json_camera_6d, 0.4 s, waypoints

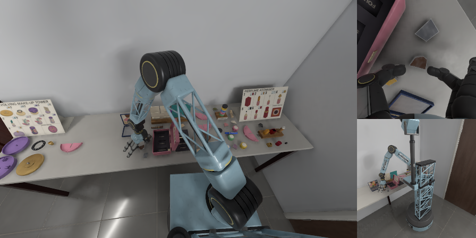R -295 209 958, -9 70 71, -74 43 -52, 48, tips 0 -37 158, 30 125 157, 0 35 160, -30 125 157. Base. Camera 1703, 0 -63 -78
{"arm": {"position": [-0.295, 0.209, 0.958], "rotation": [0.663, 0.575, -0.479, -0.743, 0.427, -0.515], "gripper": 0.048, "thumb": [0.000, -0.037, 0.158], "index": [0.030, 0.125, 0.157], "middle": [0.000, 0.035, 0.160], "ring": [-0.030, 0.125, 0.157]}, "base": [0.000, 0.000, 0.000]}

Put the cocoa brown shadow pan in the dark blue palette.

{"arm": {"position": [-0.297, 0.223, 0.966], "rotation": [0.666, 0.574, -0.476, -0.740, 0.430, -0.517], "gripper": 0.049, "thumb": [0.000, -0.037, 0.159], "index": [0.030, 0.124, 0.157], "middle": [0.000, 0.035, 0.160], "ring": [-0.030, 0.124, 0.157]}, "base": [0.000, 0.000, 0.000]}
